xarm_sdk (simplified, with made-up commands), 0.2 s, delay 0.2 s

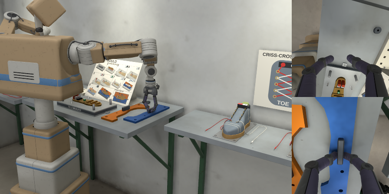R 338 -489 30, 0 0 -100, -27 -96 0, 8, tips 0 -13 146, 0 12 146. L 348 238 161, 0 1 -100, 100 -2 0, 30, tips 0 23 146, 0 -23 147. Base. Camera -1235 -1091 593, 89 36 -28, 37 -93 0
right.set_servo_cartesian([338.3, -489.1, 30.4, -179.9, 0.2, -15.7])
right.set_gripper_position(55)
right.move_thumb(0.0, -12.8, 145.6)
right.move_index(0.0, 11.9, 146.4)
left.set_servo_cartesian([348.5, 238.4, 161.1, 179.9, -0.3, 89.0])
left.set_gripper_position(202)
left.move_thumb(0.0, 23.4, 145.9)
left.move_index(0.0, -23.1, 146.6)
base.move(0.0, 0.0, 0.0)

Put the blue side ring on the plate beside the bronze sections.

right.set_servo_cartesian([336.7, -482.1, 50.1, -180.3, 0.0, -17.2])
right.set_gripper_position(0)
right.move_thumb(0.0, 18.1, 126.2)
right.move_index(0.0, -31.0, 113.9)
left.set_servo_cartesian([348.7, 238.2, 161.1, 179.9, -0.3, 89.0])
left.set_gripper_position(205)
left.move_thumb(0.0, 23.9, 145.9)
left.move_index(0.0, -23.5, 146.6)
